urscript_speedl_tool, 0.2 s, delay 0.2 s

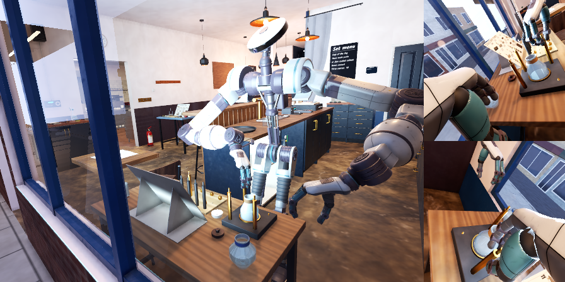R 135 460 1037, 0 100 -5, 7 -5 -100, 22, tips 21 37 153, 35 79 154, 9 79 154. L 313 446 709, -26 96 6, 95 26 -19, 68, tips 21 -14 153, 34 -102 155, 9 -102 154. Base. Camera 1338, -1 22 98, 100 6 0

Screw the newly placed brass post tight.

speedl(in_tool([0.001, 0.000, -0.006, 0.00, 0.06, -1.53]), a=5) # right
rq_move(209) # right
set_thumb([0.000, 0.000, 0.000]) # right
set_index([0.000, 0.000, 0.000]) # right
set_middle([0.000, 0.000, 0.000]) # right
speedl(in_tool([0.000, 0.000, 0.000, 0.00, 0.00, 0.00]), a=5) # left
rq_move(109) # left
set_thumb([0.000, 0.000, 0.000]) # left
set_index([0.000, 0.000, 0.000]) # left
set_middle([0.000, 0.000, 0.000]) # left
set_base([0.000, 0.000, 0.00])
